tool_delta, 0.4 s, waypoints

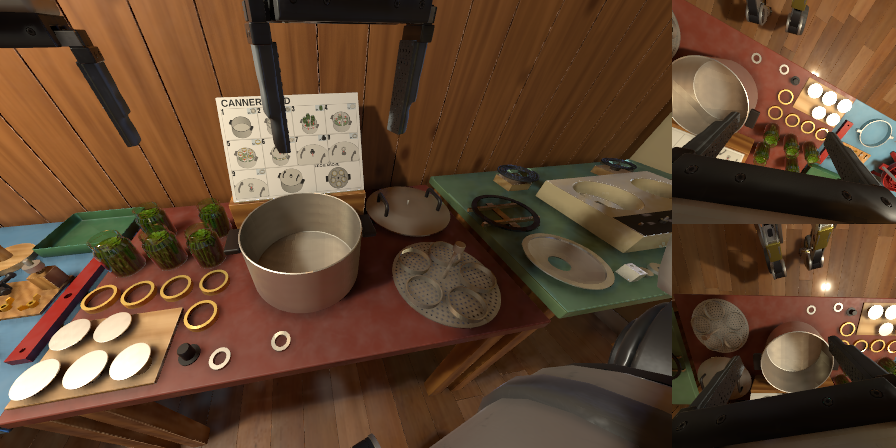R 8 67 220, 0 100 0, -92 0 -40, 110. L -278 82 222, 0 100 0, -91 0 -41, 110. Base. Head -24 40. Camera 526, 0 65 76, 100 0 0

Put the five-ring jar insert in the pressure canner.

R500499500 L500499500 B586497454
